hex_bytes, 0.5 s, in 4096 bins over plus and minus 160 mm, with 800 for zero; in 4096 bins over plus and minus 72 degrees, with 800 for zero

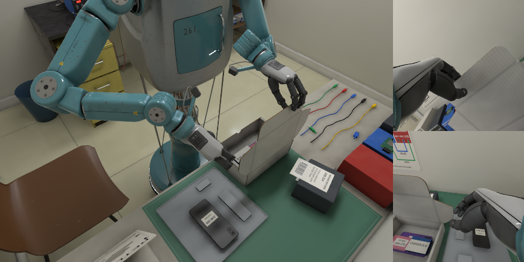R 81 558 439, 56 78 30, 48 0 -88, 17, tips 15 31 124, 21 63 125, 4 64 125. L 267 489 558, 36 82 -45, -51 57 64, 17, tips 15 -31 124, 21 -63 125, 4 -64 125. Base. Camera 749, 0 73 68, 100 0 0

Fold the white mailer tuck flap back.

8579468417EA884824C418017D781180081980780080A810800800800800800800F0E7F97E58067F781A80380181E7FA800800800
